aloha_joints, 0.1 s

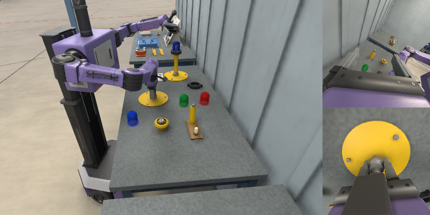R joints 80 -3 79 91 -72 -96 -57, 353 127 788, 0 0 -100, -2 100 0, 43. L joints 99 97 94 120 -13 -50 149, 479 261 1148, 50 -84 -20, -81 -54 22, 94. Torso joints 700. Base. Camera 644 -917 1418, -18 81 -56, 98 21 -3
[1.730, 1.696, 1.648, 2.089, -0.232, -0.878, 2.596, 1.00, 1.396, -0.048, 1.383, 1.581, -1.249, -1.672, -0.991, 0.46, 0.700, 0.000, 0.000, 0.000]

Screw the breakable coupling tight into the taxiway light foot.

[1.730, 1.696, 1.647, 2.089, -0.231, -0.877, 2.594, 1.00, 1.452, -0.063, 1.334, 1.577, -1.219, -1.608, -0.461, 0.35, 0.700, 0.000, 0.000, 0.000]
